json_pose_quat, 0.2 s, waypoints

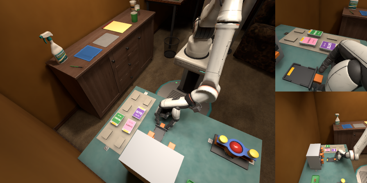R 629 78 18, 51 5 -86, 10 -99 0, 19, tips 21 38 176, 21 95 178, 9 62 99, -14 57 89, -31 56 80. Base. Camera 939 200 719, -46 -43 -78, -61 79 -7
{"arm": {"position": [0.629, 0.078, 0.018], "rotation": [0.014, -0.963, -0.050, -0.263], "gripper": 0.019, "thumb": [0.021, 0.038, 0.176], "index": [0.021, 0.095, 0.178], "middle": [0.009, 0.062, 0.099], "ring": [-0.014, 0.057, 0.089], "little": [-0.031, 0.056, 0.080]}, "base": [0.000, 0.000, 0.000]}

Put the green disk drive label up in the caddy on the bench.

{"arm": {"position": [0.629, 0.078, 0.031], "gripper": 0.034, "thumb": [0.021, 0.026, 0.176], "index": [0.021, 0.107, 0.178], "middle": [0.009, 0.063, 0.102], "ring": [-0.014, 0.057, 0.091], "little": [-0.031, 0.056, 0.082]}}
